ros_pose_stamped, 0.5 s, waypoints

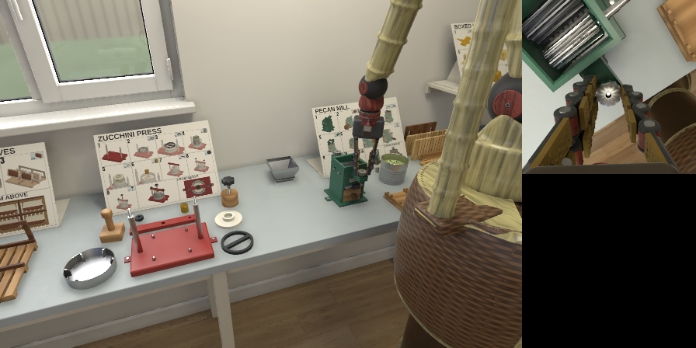R 424 98 164, 0 0 -100, -49 -87 1, 27. Base. Camera -458 631 690, 86 -18 -48, -22 -98 -4
pose: {position: {x: 0.4241, y: 0.0978, z: 0.1637}, orientation: {x: 0.968, y: -0.251, z: 0.000, w: 0.003}}
gripper: {position: 0.0270}
base: {forward: 0.0000, left: 0.0000, turn_left: 0.000}

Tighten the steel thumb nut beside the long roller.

pose: {position: {x: 0.4256, y: 0.0994, z: 0.1643}, orientation: {x: 0.695, y: -0.719, z: 0.004, w: -0.003}}
gripper: {position: 0.0162}
base: {forward: 0.0003, left: -0.0005, turn_left: 0.000}
